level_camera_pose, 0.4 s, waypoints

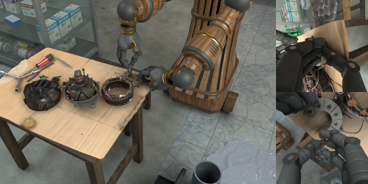R -48 675 915, 0 100 0, -91 0 -41, 8, tips 0 -10 145, 23 5 145, 0 15 146, -23 5 145. L 14 716 856, -55 54 64, 34 84 -42, 0, tips 0 7 144, 23 -4 145, 0 -7 147, -23 -7 147. Camera 1242, -1 68 74, 100 2 0
R488669479500600500409500459008t500500500i500500500m500500500r500500500 L504679464445554564534584458000t500500500i500500500m500500500r500500500

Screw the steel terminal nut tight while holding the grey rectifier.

R488669478500600500407500538000t500507497i500501500m500493498r500501501 L504679464445554564535584458000t500498498m500504498r500504498
